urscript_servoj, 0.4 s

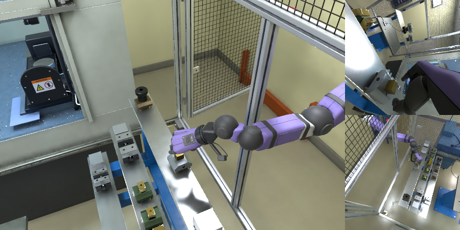R joints 0 53 51 50 -49 -62, 734 -170 256, -1 -58 -82, 100 -7 4, 27, tips 14 14 122, 15 79 123, 7 34 79, -8 29 72, -18 31 64. Torso joints 449. Base. Camera 963 460 1006, -24 -72 -65, -93 36 -5
servoj([-0.0053, 0.9309, 0.8858, 0.8754, -0.8518, -1.0763])
rq_move(181)
set_thumb([0.014, 0.014, 0.122])
set_index([0.015, 0.079, 0.123])
set_middle([0.007, 0.034, 0.079])
set_ring([-0.008, 0.029, 0.072])
set_little([-0.018, 0.031, 0.064])
set_torso([0.449])
set_base([0.000, 0.000, 0.0000])

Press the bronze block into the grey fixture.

servoj([-0.0346, 0.9641, 1.0775, 1.1605, -0.9674, -1.4009])
rq_move(182)
set_thumb([0.014, 0.015, 0.122])
set_index([0.015, 0.080, 0.123])
set_middle([0.006, 0.035, 0.083])
set_ring([-0.008, 0.030, 0.076])
set_little([-0.018, 0.032, 0.070])
